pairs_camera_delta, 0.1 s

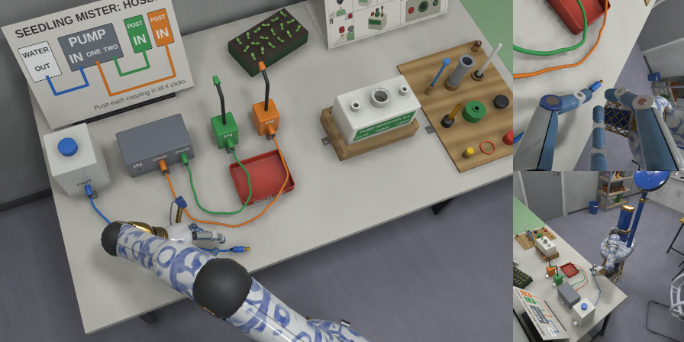R -101 174 1199, 75 13 65, 48 58 -66, 22, tips 0 -19 147, 17 9 147, -16 9 146. Base. Camera 1242, 2 -40 -91

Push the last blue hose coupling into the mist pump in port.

position x=+14 y=+10 z=+18 rotation rx=-0.7 ry=+1.6 rz=+5.9 grip=+1 thumb thumb_x=+0 thumb_y=+0 thumb_z=+0 index index_x=+0 index_y=+0 index_z=+0 middle middle_x=+0 middle_y=+0 middle_z=+0 | base forward=+0 left=+0 turn_left=+0.0
